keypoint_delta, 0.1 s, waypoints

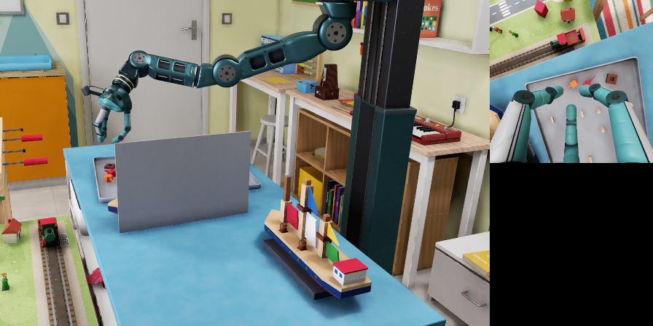R -402 474 1525, -27 96 -6, 42 18 89, 32, tips 0 -24 153, 21 12 153, -21 12 152. Base. Camera 624, 1 34 94, 100 -3 0

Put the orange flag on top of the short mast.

R500538500502500504498499496t500499500i499500500m500500500 B500500500
